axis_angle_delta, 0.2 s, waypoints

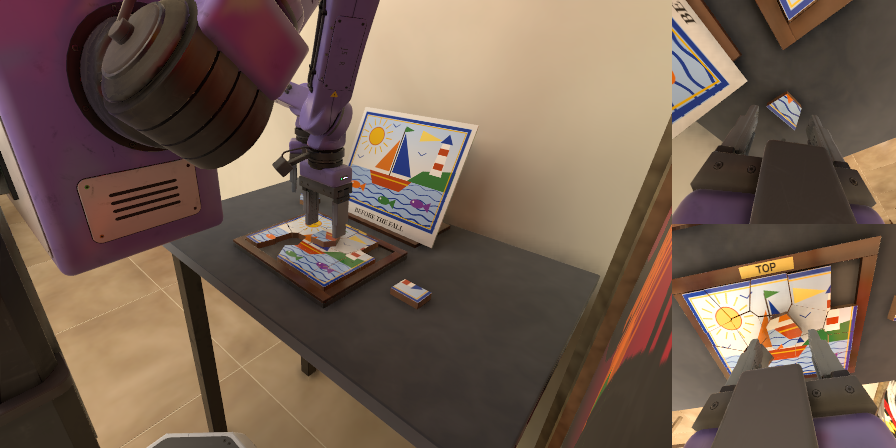R 387 -81 863, 0 0 -100, -4 -100 0, 67. L 544 128 846, 0 0 -100, -70 72 0, 70. Base. Camera -75 -531 1179, 66 60 -44, 68 -73 2

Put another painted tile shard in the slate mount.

right position: 0.0 0.0 -1.1; rotation: 0.10 -0.28 -0.95 0.2
left position: 0.0 0.0 0.1; rotation: 0.05 -0.16 0.99 0.1
base: 0.0 0.0 0.0
